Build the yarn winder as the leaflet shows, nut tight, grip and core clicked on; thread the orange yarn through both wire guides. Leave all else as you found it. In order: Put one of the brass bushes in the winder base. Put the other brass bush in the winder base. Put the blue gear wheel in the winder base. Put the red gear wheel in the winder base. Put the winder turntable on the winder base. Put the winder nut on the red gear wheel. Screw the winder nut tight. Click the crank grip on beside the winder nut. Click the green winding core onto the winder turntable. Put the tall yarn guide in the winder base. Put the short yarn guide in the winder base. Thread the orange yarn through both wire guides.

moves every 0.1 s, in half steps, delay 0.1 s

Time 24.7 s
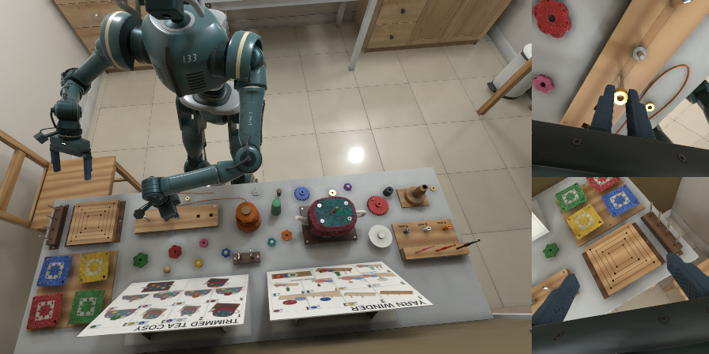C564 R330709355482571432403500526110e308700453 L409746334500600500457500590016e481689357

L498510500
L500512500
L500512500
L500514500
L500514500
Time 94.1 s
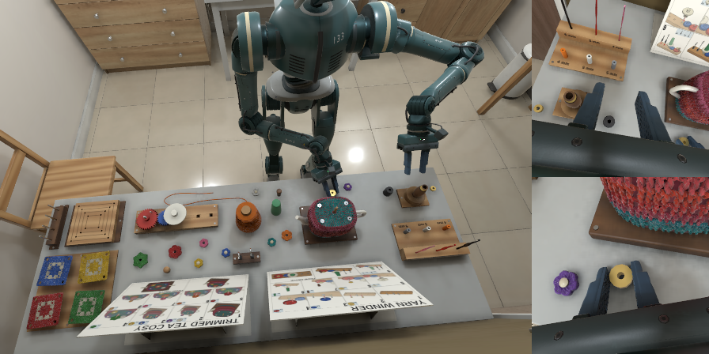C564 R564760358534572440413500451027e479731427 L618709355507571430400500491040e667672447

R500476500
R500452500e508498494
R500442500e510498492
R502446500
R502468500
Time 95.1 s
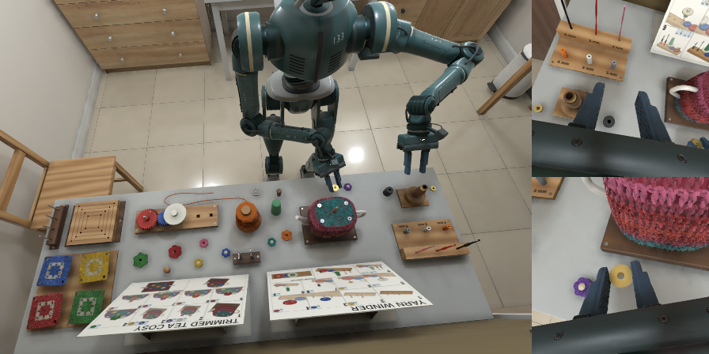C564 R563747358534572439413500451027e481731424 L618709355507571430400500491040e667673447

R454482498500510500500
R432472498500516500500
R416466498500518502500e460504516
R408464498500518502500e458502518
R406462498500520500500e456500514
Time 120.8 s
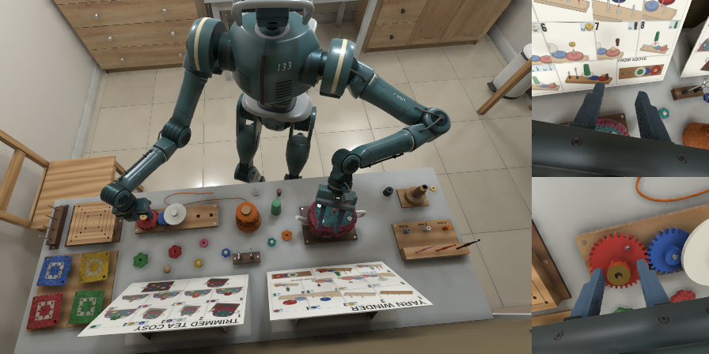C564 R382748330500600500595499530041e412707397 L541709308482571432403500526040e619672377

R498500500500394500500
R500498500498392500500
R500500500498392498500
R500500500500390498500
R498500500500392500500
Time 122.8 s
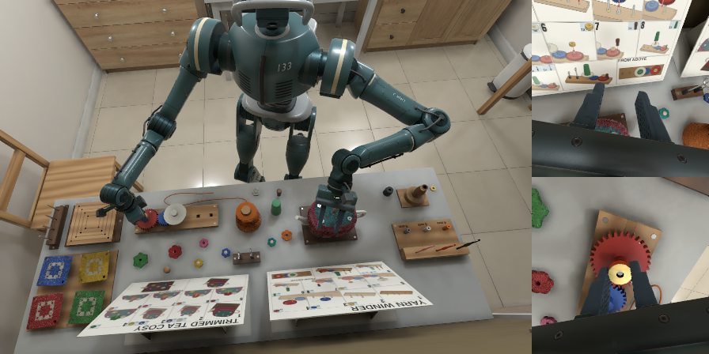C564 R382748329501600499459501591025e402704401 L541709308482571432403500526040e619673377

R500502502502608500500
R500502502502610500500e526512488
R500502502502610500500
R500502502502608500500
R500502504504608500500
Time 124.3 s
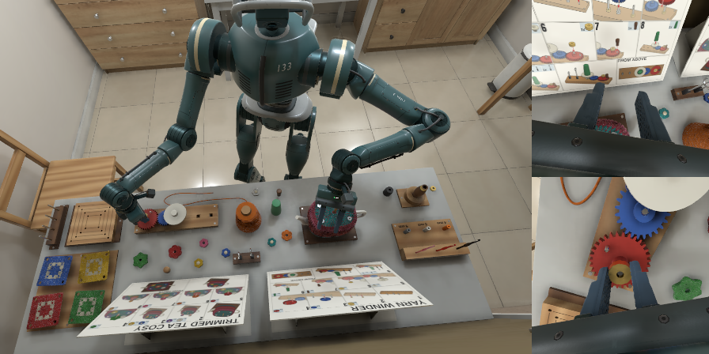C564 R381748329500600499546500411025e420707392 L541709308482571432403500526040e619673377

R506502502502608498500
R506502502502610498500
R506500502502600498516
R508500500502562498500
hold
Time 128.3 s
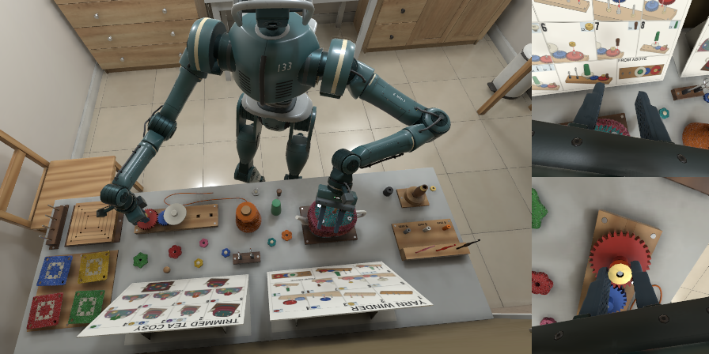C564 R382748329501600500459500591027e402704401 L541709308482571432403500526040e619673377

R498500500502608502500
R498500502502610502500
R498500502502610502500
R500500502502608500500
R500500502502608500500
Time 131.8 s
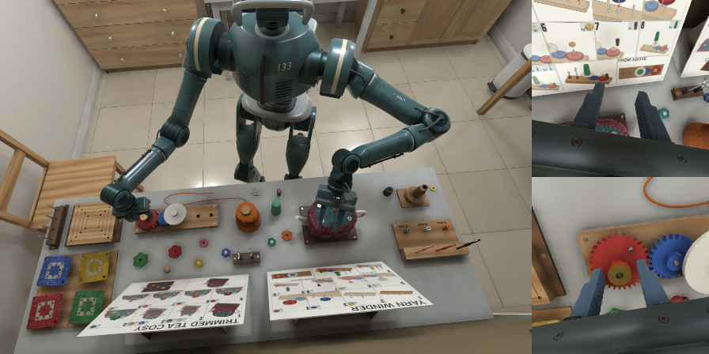C564 R382748330501600501592499539041e411706396 L541709308482571432403500526040e619672377

R498500500498392498500
R500500500498390500500
R500500500498390500500
R500500500500394500500
R498498500500394498500e484492506
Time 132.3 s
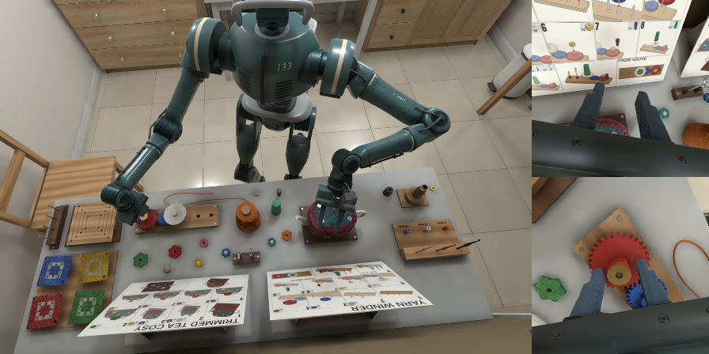C564 R382748330500600500514500599041e405705400 L541709308482571432403500526040e619672377

R498498500500392498500
R500500500498390498500
R500500500498390498500
R500500500500400500500
R500500500500438500500
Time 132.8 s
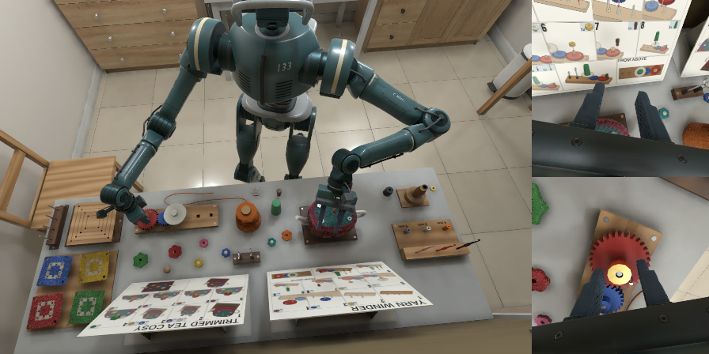C564 R382748330500600500424500565041e400702402 L541709308482571432403500526040e619673377

R500500500500478500500
hold
hold
R500500500498502500460
R500500498498508498500
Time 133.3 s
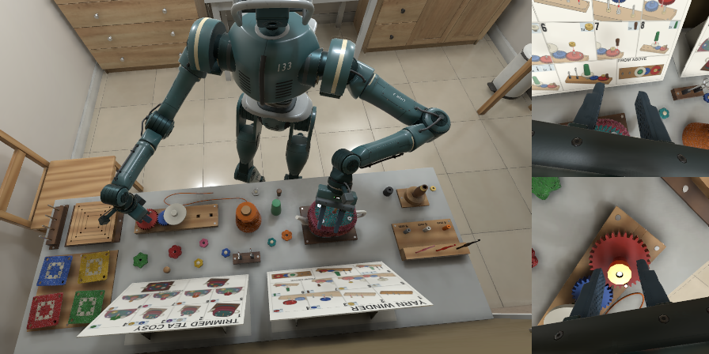C564 R382748330500600500418500557040e399702402 L541709308482571432403500526040e619673377

R500500498500544498500
R500498500500582500500
R500500500502598502500
R500500500502602502500
R500500500502602502500e524510490
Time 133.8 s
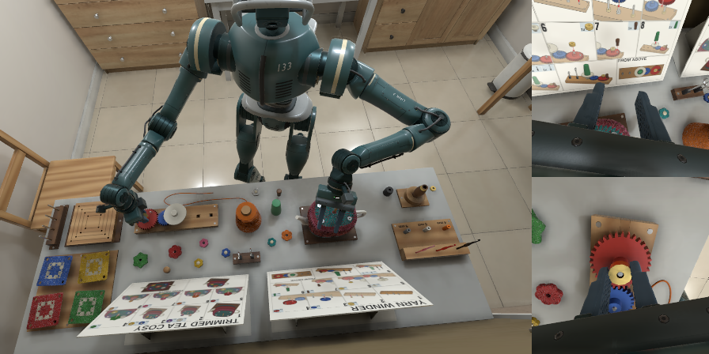C564 R382748329501600499474501597025e402704401 L541709308482571432403500526040e619673377

R500500500502602500500
R500500502502602502500
R500500502502602502500
R500500502502604500500
R500500500502602500500
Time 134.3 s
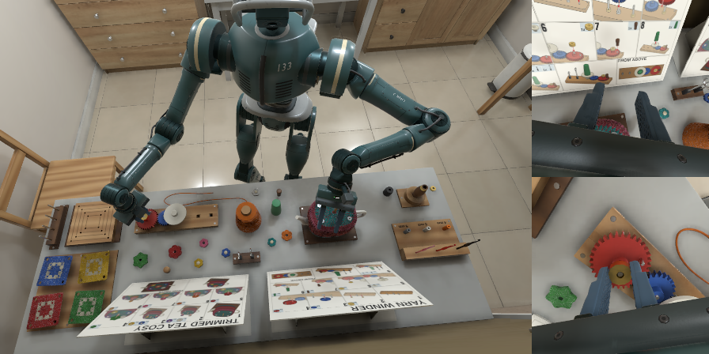C564 R381748329500600499565500576025e408706398 L541709308482571432403500526040e619673377

R502500500502602500500
R502500502502602500500
R502500502502602500500e528502484
R502500502502596500500
R502500502502576500500
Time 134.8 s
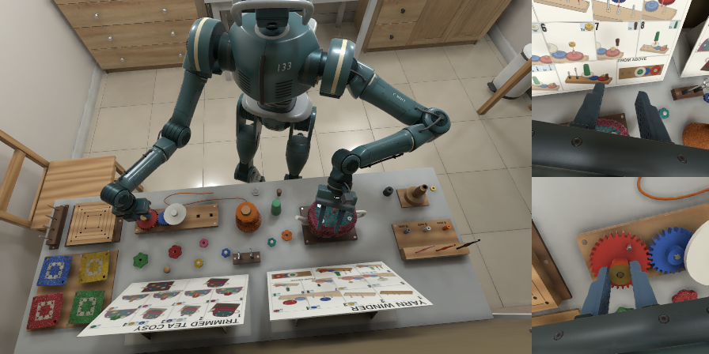C564 R381748329500600499600500491025e415707395 L541709308482571432403500526040e619672377

R502500502502554500500
R502500502502552500500
R502500500502556498500
R502500500502550498500
R504500500502544500500
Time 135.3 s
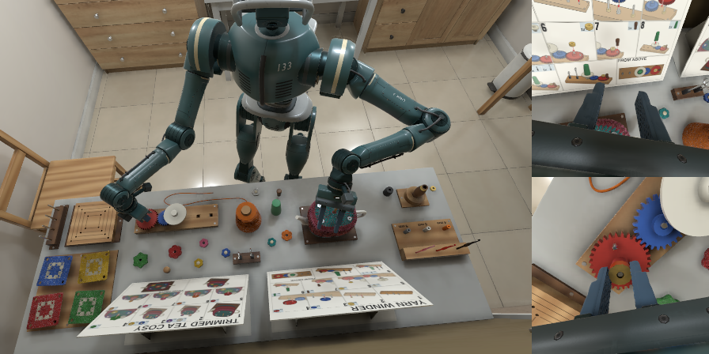C564 R381748329500600500582500443025e418707393 L541709308482571432403500526040e619672377

R504500500502550500500
R504500500502556500500
R504500500502550500500
R504500500502546498500
R504500500502552498500
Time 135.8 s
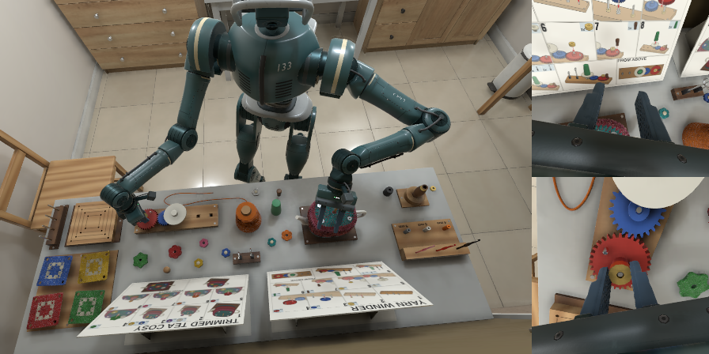C564 R381748330501600500549500413026e421706391 L541709308482571432403500526040e619672377

R502500500500558500500
R502500498500554500500
R500500498500546500500
R500500498500534500500
R500500500500526500500
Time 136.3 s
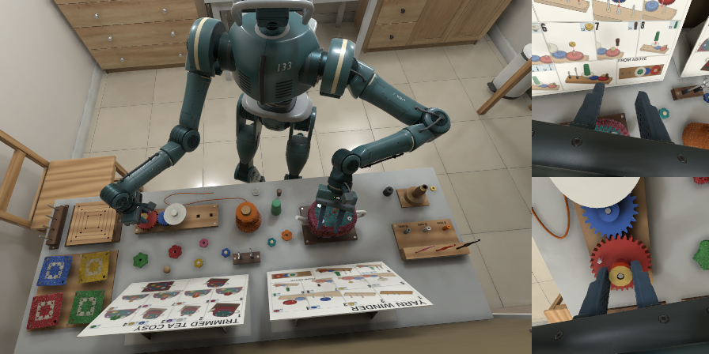C564 R381748330501600501508500400027e423705390 L541709308482571432403500526040e619672377

R500500500500522502500
R500500500500522502500
R500500500500520500500
R500500500500522500500
R500500500500528500500
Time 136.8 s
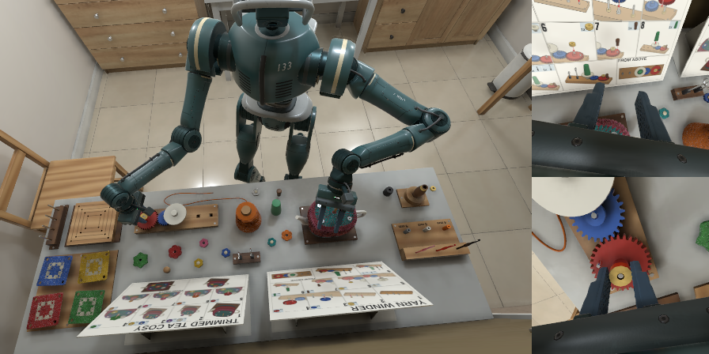C564 R381748330501600500487500401026e424705389 L541709308482571432403500526040e619672377

R500500500502536500500
R500500500502548500500
R500500500500560500500
R500500500500556500500
R500500502500546500500
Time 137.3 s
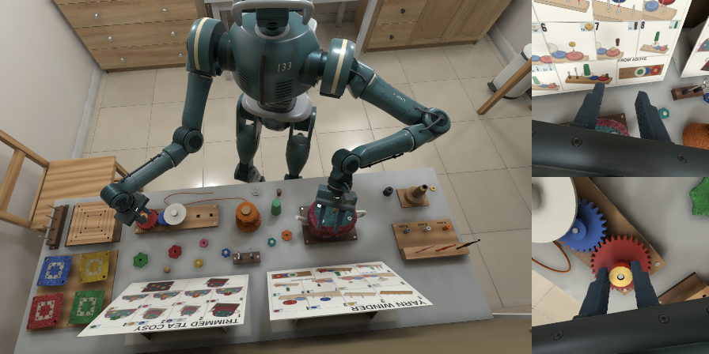C564 R382748329501600500447501415027e427704388 L541709308482571432403500526040e619672377

R500500502502534500500
R500500502502526500500
R502500502502522500500
R502500502500522500500
R502500502500520500500
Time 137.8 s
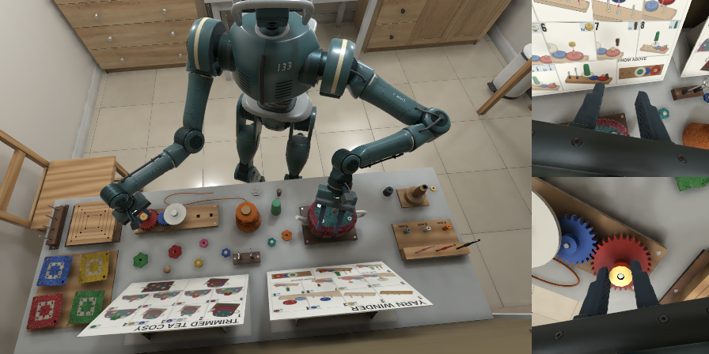C564 R381748329501600500427500432027e428704387 L541709308482571432403500526040e619672377

R502500502502520500500
R502500502502528500500
R502500502502536498500
R504500500500548498500
R502500502500558500500
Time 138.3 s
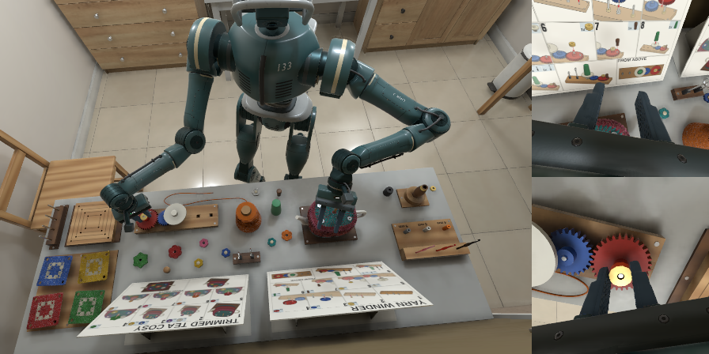C564 R381748329501600499410501456026e429703386 L541709308482571432403500526040e619672377

R502500502502554500500
R504500502502544498500
R504500500502526498500
R504500500500510498500
hold
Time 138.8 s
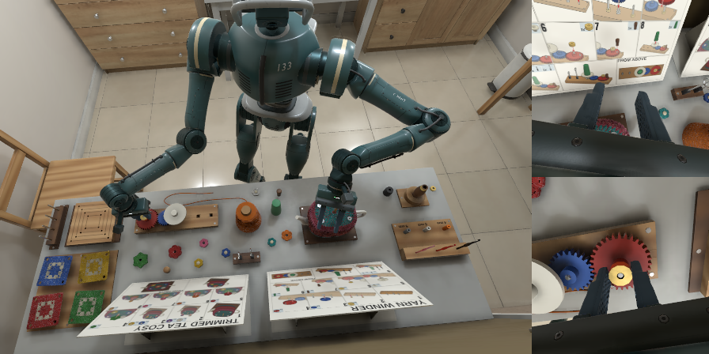C564 R381748329501600500401501487027e430702385 L541709308482571432403500526040e619672377

hold
R508500500500500500514
R510500502500492500500
R504500502500454500500
R500500500500414500500
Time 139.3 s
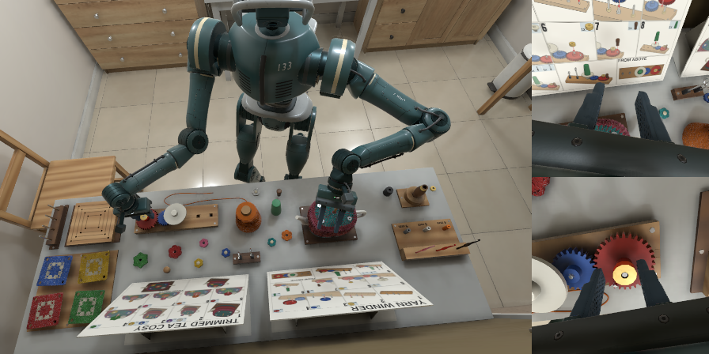C564 R382748330501600500404501473041e431703385 L541709308482571432403500526040e619672377

R498500500500396500500
R500500500500392500500
R500500500500392500500
R500500500498390498500
R498500500498390498500
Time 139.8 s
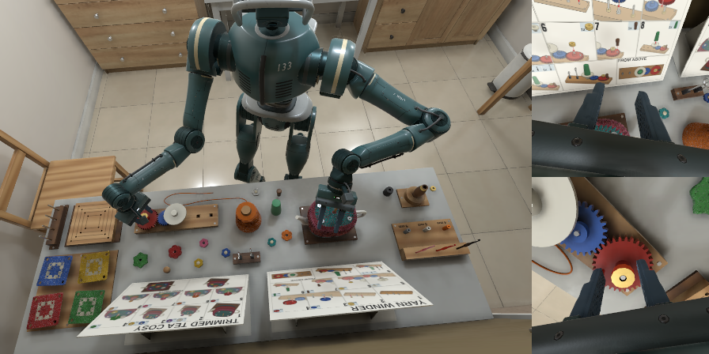C564 R382748329501600500472500404041e426705389 L541709308482571432403500526040e619672377

R500500500500392500500
R500500502500392500500
R500500500498390500500
R498500500498392500500
R500502500500392500500
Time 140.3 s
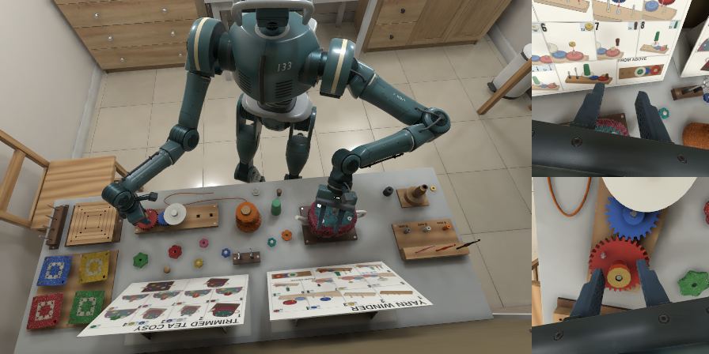C564 R382748330500600499568499426041e420708393 L541709308482571432403500526040e619672377

R500500500500392498500
R500500500500392498500
R498500500498392500500
R500500500498392500500
R500500500498392500500
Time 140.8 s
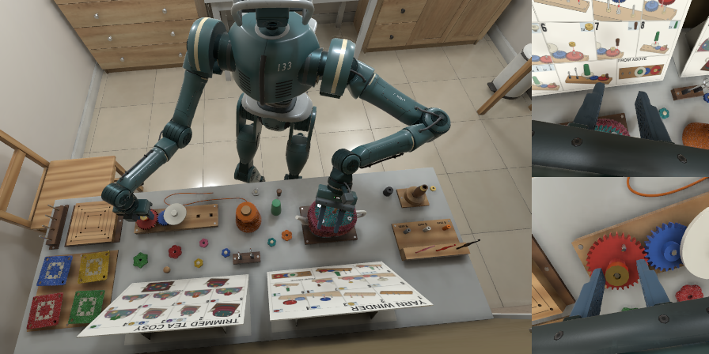C564 R382748329501600499598500519041e413708396 L541709308482571432403500526040e619672377

R498500500500390500500
R498500502500390500500
R500500500498392498500
R500500500498392498500
R498498500500398500500
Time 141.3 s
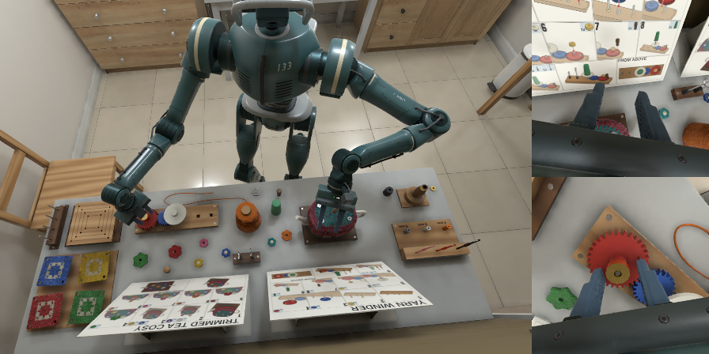C564 R382749330501600499534500594041e406706400 L541709308482571432403500526040e619672377

R500498500500436500500
hold
R500500500
R500500500500500500500
hold
R500500500500500500460
R496500500
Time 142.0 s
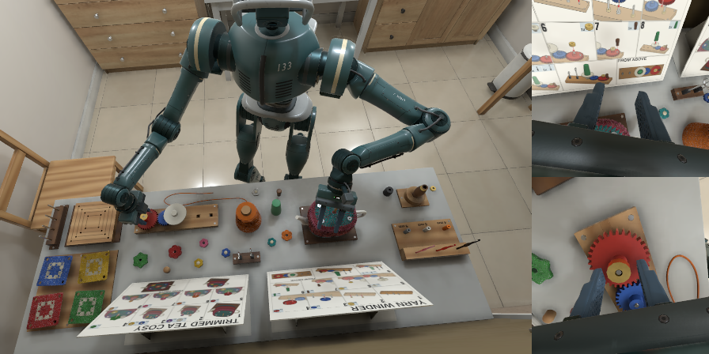C564 R382748330501600500506500600041e404705400 L541709308482571432403500526040e619672377

R494500500498502502500
R496500500498516502500
R498500502500534500500
R498500502502548500500
R500500502502556500500
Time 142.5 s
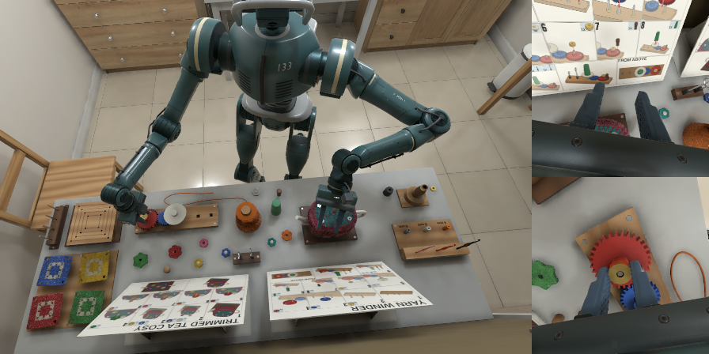C564 R382748329501600499522501597026e405705400 L541709308482571432403500526040e619672377

R500500502500554500500
R500500502500548500500
R500500502502552500500e518506490
R502500502502558500500
R502500500502554500500
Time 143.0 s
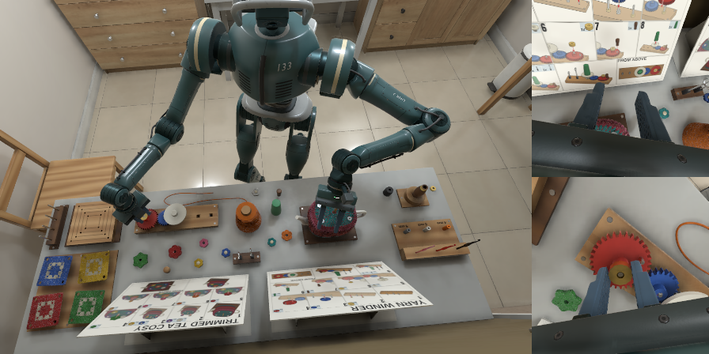C564 R381748329501600499565500576027e409707398 L541709308482571432403500526040e619673377

R502500502502546500500
R502500502500550500500
R502502502500554500500
R502502502502552500500
R502502502502550498500
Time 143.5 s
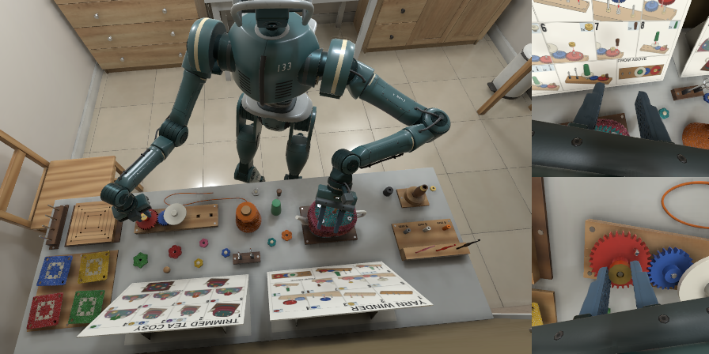C564 R381748329500600499593500538027e412707397 L541709308482571432403500526040e619673377

R502500502502552498500
R502500500500556500500
R504500500500552500500
R502500500500548500500
R504500500500550498500
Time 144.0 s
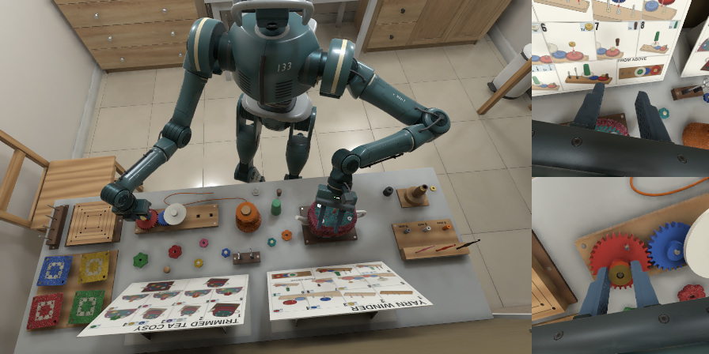C564 R381748330500600499600500490026e415708395 L541709308482571432403500526040e619673377

R502500498500554498500
R502500498502552500500
R502500500502544500500
R504500500500526500500
hold
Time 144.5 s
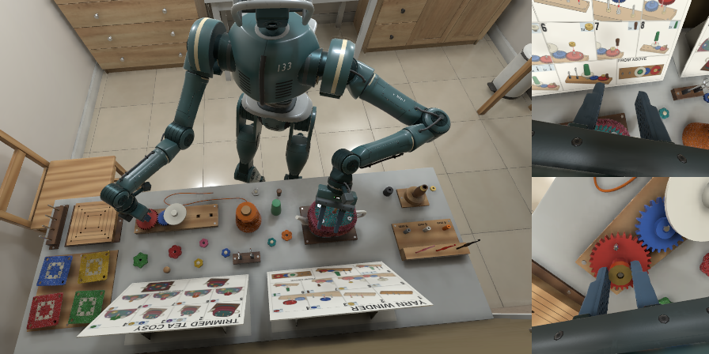C564 R381748330500600500587500451027e417707394 L541709308482571432403500526040e619673377

hold
R502500498500502498514
hold
hold
hold
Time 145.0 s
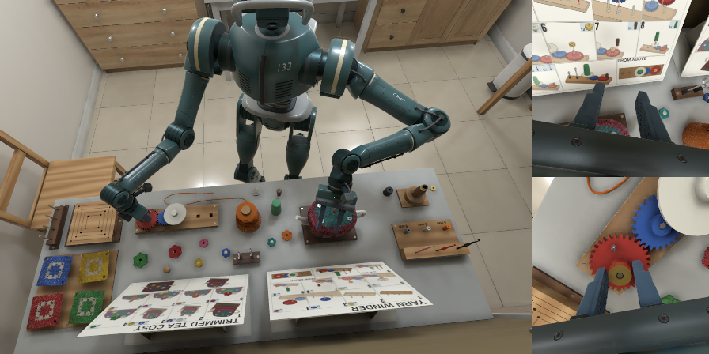C564 R382748329501600500586499448040e417707393 L541709308482571432403500526040e619673377

R500500500500494500500
R500498500500460500500
R498498502500426500500
R498498502500410500500
R500496502500408500500
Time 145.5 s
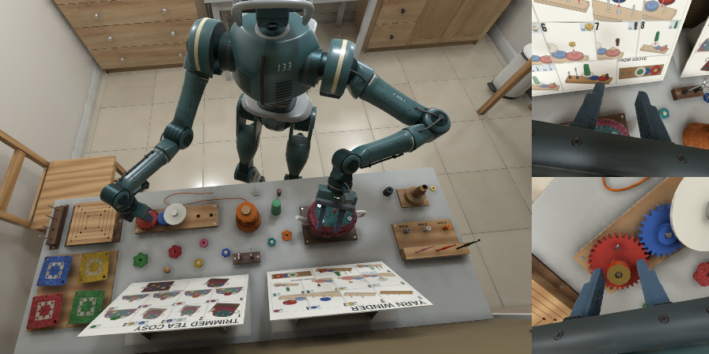C564 R381748330501600500599500483041e414707395 L541709308482571432403500526040e619673377

R500496500500408498500
R500496500500408498500
R500496500500408500500
R500498500500406500500
R498496500500406498500
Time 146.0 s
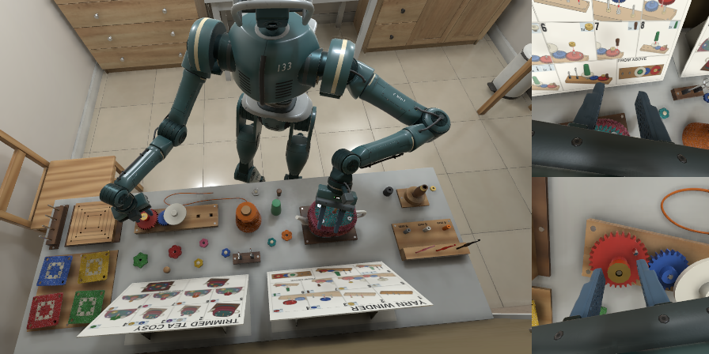C564 R382747330500600501576499565041e408706398 L541709308482571432403500526040e619673377

R498496500500408498500
R498496500500408500500
R500494500498414500493
R506480502498444500500
R514466506500474502500
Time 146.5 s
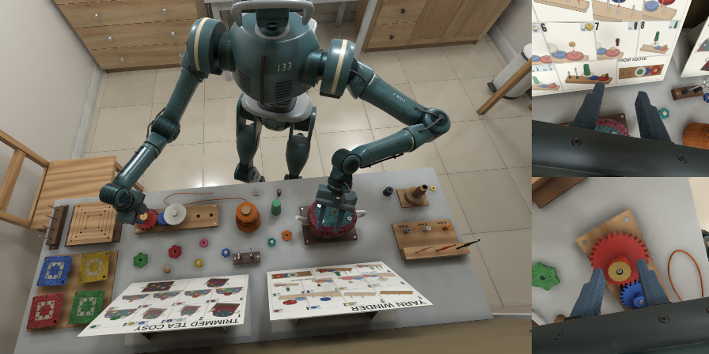C564 R382746330499600500503500600034e403704400 L541709308482571432403500526040e619673377

R534464510500480506500e508514508
R550468514498474510500
R564474518498468512500
R570478522498468512500
R572482522498468510500e496518524
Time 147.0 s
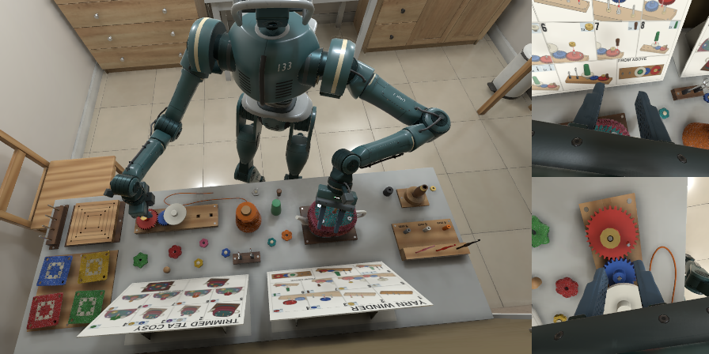C564 R394737334491600498478500598034e405710405 L541709308482571432403500526040e619673377

R570486520498466510500e480504524
R568488520498466512500e474496522
R568490520496468510500e478494516
R568492518494468508500e478490514
R568494518492468508500e476484510
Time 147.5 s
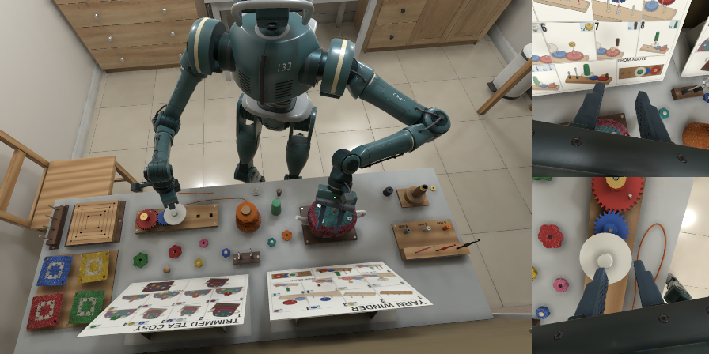C564 R413733340483598490449500586034e400710410 L541709308482571432403500526040e619673377

R568496518492468508500e476480504
R570498518492468508500e478478498
R572498518492466508500e482474492
R572500518492466508500e486474486
R572500518492466508500e494478482
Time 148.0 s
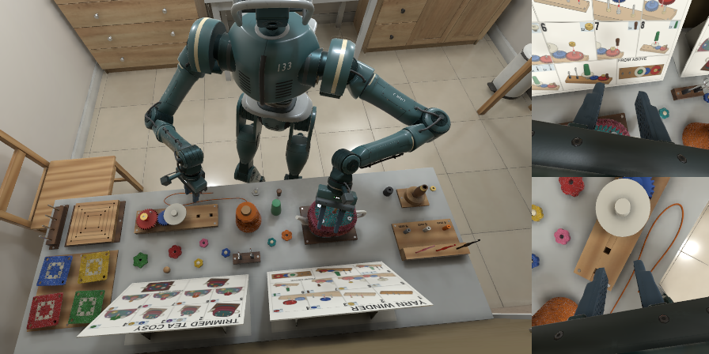C564 R433732345480595476424501566034e394704409 L541709308482571432403500526040e619673377

R570500518492468508500
R572498516490468506500
R574500518490466504500
R572500516490466502500
R570500516490466502500
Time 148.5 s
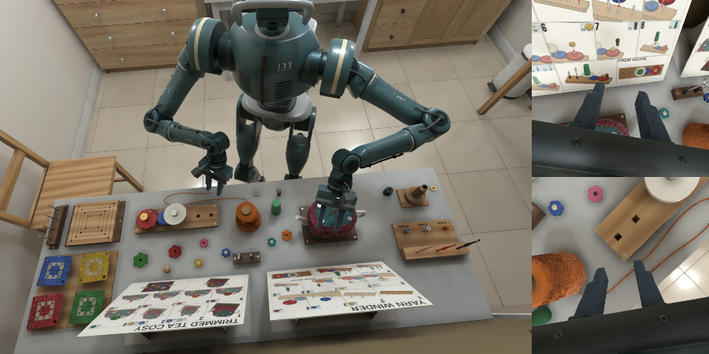C564 R453732350484591461408500539034e398704405 L541709308482571432403500526040e619672377

R566502516488466504500
R562504514488468504500
R566508514488468502500
R568510516488466500500
R572514520490466500500
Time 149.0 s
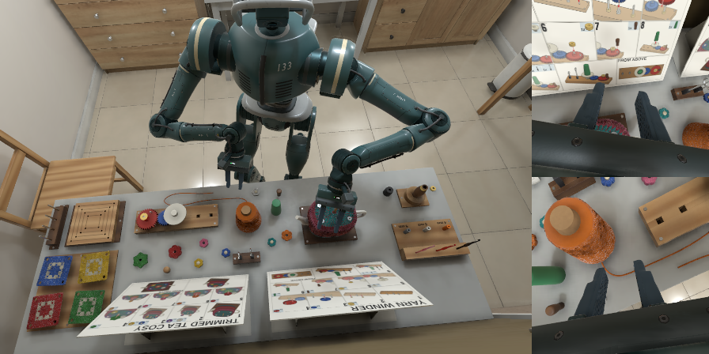C564 R471733355496585448400500508034e403706402 L541709308482571432403500526040e619672377

R576518520488466498500
R580520520488466498500
R582522522488466498500e532522498
R584526524490468498500e536530504
R580526524490468498500e534526504
